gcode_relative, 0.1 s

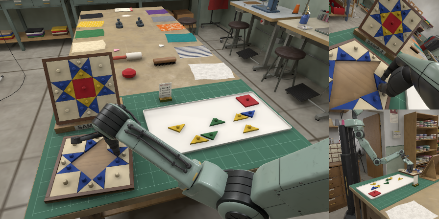R 689 114 33, 0 0 -100, 81 -58 0, 4, tips 19 39 149, 22 70 150, 8 54 76, -14 52 67. Base. Camera 245 339 583, 53 -57 -63, -73 -69 0

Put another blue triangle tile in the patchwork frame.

G91 G1 X0.0 Y0.0 Z0.0 A0.0 B0.0 C0.0 S6.9
M100 (thumb) 0.0 -2.3 0.3
M100 (index) -0.5 3.3 -0.1
